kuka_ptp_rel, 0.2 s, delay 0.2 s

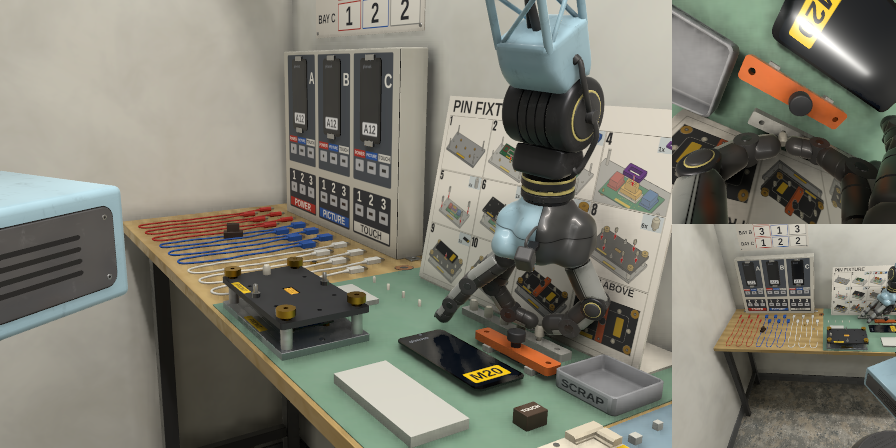R joints 40 47 14 108 -12 19 -108, 664 -294 27, 17 3 -98, 2 100 3, 4, tips 0 -16 158, 30 116 163, 0 12 160, -30 117 163. Torso joints 516. Base. Camera -136 -481 350, 83 51 -23, 52 -85 0

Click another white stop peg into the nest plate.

PTP_REL {A1 -2.46, A2 -3.88, A3 -0.37, A4 3.70, A5 2.09, A6 -0.24, A7 0.03}
GRIP(0.0)
SET_thumb({thumb_x 0.0, thumb_y 1.1, thumb_z -0.8})
SET_index({index_x 0.0, index_y -5.5, index_z 3.5})
SET_middle({middle_x 0.0, middle_y -2.0, middle_z -1.7})
SET_ring({ring_x 0.0, ring_y -3.6, ring_z 2.1})
SET_torso({t1 -1.3})
